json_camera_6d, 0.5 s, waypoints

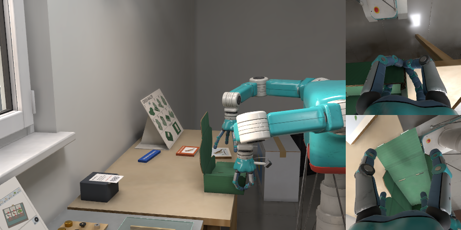R 265 142 1955, 1 98 18, 14 17 -97, 126, tips 0 -73 123, 73 0 123, 0 73 123, -73 0 123. L 278 285 1661, 2 98 20, 47 17 -87, 6, tips 0 6 114, 9 0 114, 0 -13 117, -14 0 117. Base. Camera 1410, -1 -98 -21
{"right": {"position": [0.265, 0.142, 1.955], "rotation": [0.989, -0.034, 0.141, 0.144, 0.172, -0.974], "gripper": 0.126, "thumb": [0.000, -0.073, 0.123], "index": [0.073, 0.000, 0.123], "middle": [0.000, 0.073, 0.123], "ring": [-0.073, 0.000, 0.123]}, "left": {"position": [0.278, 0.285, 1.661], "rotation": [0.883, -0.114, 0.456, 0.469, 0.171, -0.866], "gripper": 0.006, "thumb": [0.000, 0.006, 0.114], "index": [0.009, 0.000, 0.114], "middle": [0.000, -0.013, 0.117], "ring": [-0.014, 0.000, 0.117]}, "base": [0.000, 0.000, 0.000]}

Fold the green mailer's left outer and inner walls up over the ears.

{"right": {"position": [0.265, 0.142, 1.955], "rotation": [0.989, -0.034, 0.141, 0.144, 0.172, -0.974], "gripper": 0.126, "thumb": [0.000, -0.073, 0.123], "index": [0.073, 0.000, 0.123], "middle": [0.000, 0.073, 0.123], "ring": [-0.073, 0.000, 0.123]}, "left": {"position": [0.277, 0.286, 1.659], "rotation": [0.883, -0.114, 0.456, 0.469, 0.170, -0.867], "gripper": 0.000, "thumb": [0.000, 0.006, 0.114], "index": [0.006, 0.000, 0.112], "middle": [0.000, 0.000, 0.109], "ring": [-0.002, 0.000, 0.110]}, "base": [0.000, 0.000, 0.000]}
